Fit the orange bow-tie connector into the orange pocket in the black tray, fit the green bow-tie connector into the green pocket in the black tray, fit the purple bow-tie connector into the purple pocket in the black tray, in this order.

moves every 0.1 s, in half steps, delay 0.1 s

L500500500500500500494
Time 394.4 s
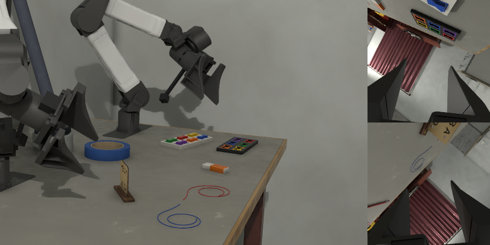C512 R460576516588546510520444580075 L522576676562542434560529575075

L496502494506500502500
L488504487512502507495
L482510476522504511500
L478516468528504516494
L479516466532504517500
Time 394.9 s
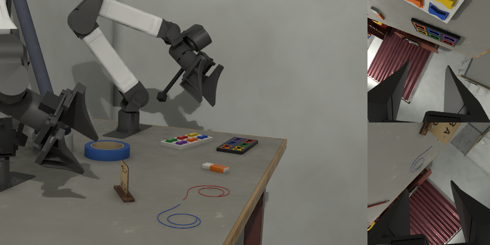C512 R460576516588546510520444580075 L520578672558552437560525576058

L482514476526504515500
L490504487516502509500
L495498496
hold
hold
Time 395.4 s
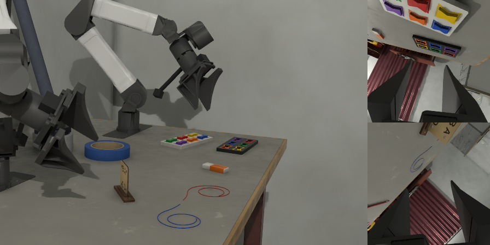C512 R460576516588546510520444580075 L517581668552565445559519578058

L501494498502500501484
L503494486507500503500
L507496471517502507500
L509504456523504511500
L506512453528504516500
L490524461531504519500
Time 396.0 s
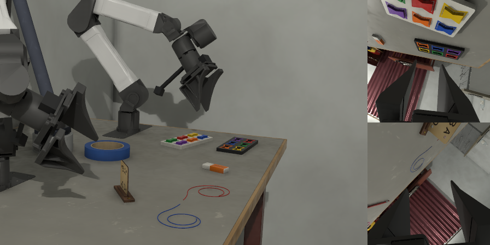C512 R460576516588546510520444580075 L517581663548572450560515579042

L473534476533504520500
L462544492532504521500
L462548502529504520500
L473538504522502515500
L482530502517502511500
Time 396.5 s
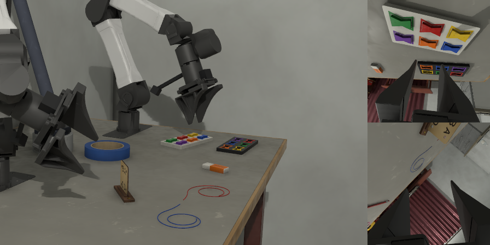C512 R460576516588546510520444580075 L511591658533589469562504579042

L489526500510500506500
L496520500506500502500
hold
L500510500
hold
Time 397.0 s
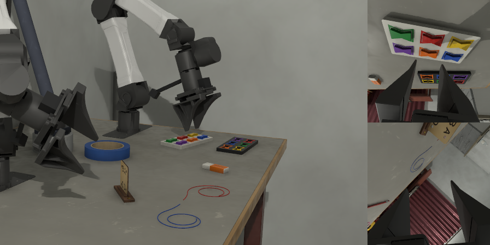C512 R460576516588546510520444580075 L510595657530592475562501578042

hold
L500512500494498493500
L503520499485496488500
L501524498484494487500
L503522497485494488500
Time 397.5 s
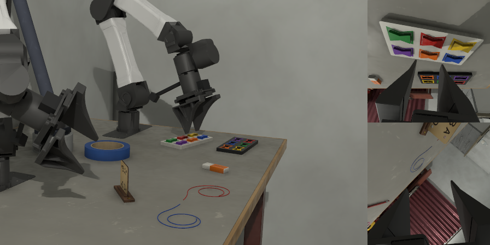C512 R460576516588546510520444580075 L510597657533590471562502578042

L501520496492496493500
L498520499496498499500
hold
L496510499499500502500
hold
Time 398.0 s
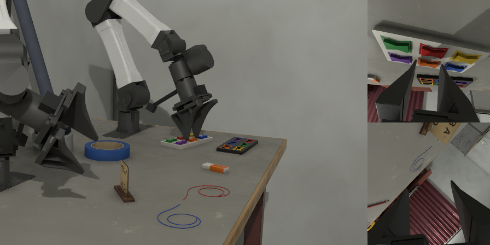C512 R460576516588546510520444580075 L510601657539586467560503580042

hold
L497506501499498504460
L497506501499500502460
L496506500499500502470
hold
L497502501
L498486499
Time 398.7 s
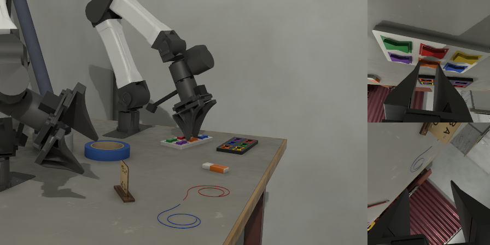C512 R460576516588546510520444580075 L510601657538586467560503580029

L501468498498498499500
L514456491499494504500
L533456481499486513500
L560466464501480520500
L577480453499476523500
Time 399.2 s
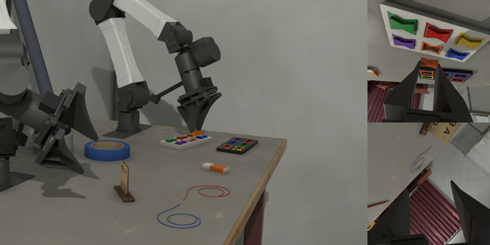C512 R460576516588546510520444580075 L514594655535589470556506583029

L579494452499476525500
L570508459501478524500
L555516466501482520500
L539522472499488513500
L519524486499492508500
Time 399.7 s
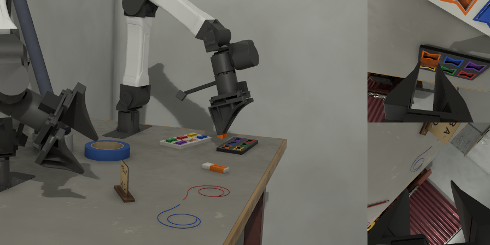C512 R460576516588546510520444580075 L531594644525593475540514591029

L503524497501496507500
L500516500
hold
hold
hold
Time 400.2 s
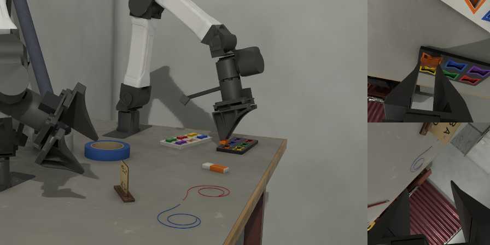C512 R460576516588546510520444580075 L532598643523594476538514591029

L502514501
L503518503
L502520505
L500518504
L503512508499500502500
L507506509500502500500
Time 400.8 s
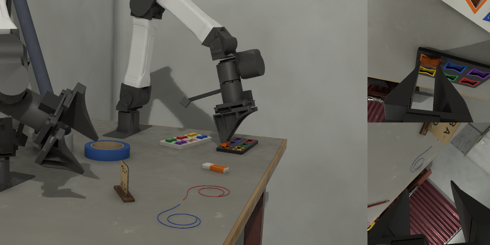C512 R460576516588546510520444580075 L533599644523594476537514592029

L513504501501504496500
L516502491504506491500
L511502494503502482500
L501504496502500473500
L492504499498498467500
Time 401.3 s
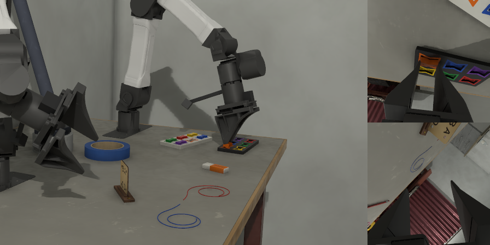C512 R460576516588546510520444580075 L534600644528593477539511591029

L492500499498498467500
hold
hold
L499498502
hold
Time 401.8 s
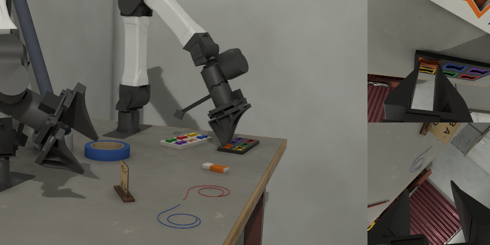C512 R460576516588546510520444580075 L533601644544587477540504592029

hold
hold
L500498500499498497510
L500498500499498497508
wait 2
L502488501
